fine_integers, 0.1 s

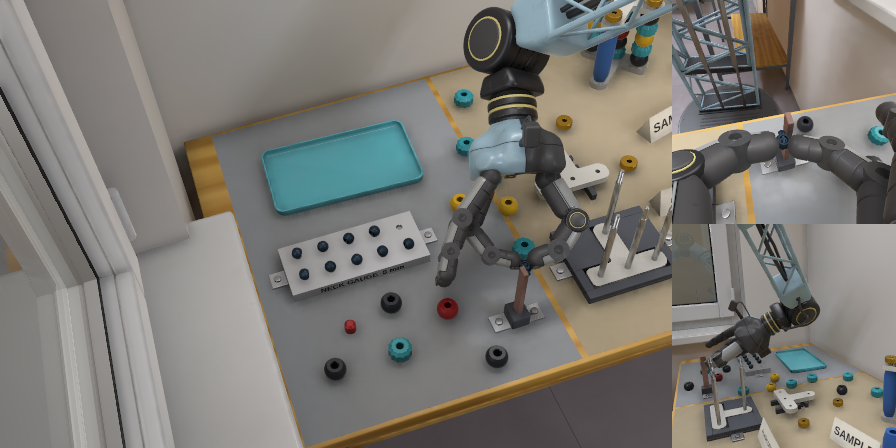R 502 188 871, -86 17 -48, 19 98 0, 7, tips 0 -17 159, 30 94 176, 0 14 160, -30 94 176. Base. Camera -47 462 1715, 62 -6 -78, -19 -98 -8
50217,18821,87063,-1999,-20682,-1172,729,0,-1686,15852,3034,9450,17609,0,1372,16018,-3034,9436,17588,0,0,0

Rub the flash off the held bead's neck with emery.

50125,18971,87767,-1982,-20642,-1183,0,0,-743,15248,3034,9503,17606,0,-85,15170,-3034,9489,17585,-9,2,-2
